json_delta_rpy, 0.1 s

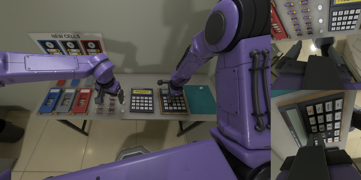R 423 -306 43, 0 0 -100, -98 22 0, 15. L 408 44 182, 0 0 -100, -50 -87 0, 94. Base. Camera 120 -15 649, 55 -12 -83, -21 -98 0

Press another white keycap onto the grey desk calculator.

{"right": {"position": {"x": 0.0, "y": 0.0, "z": 0.5}, "grip": 0.26}}
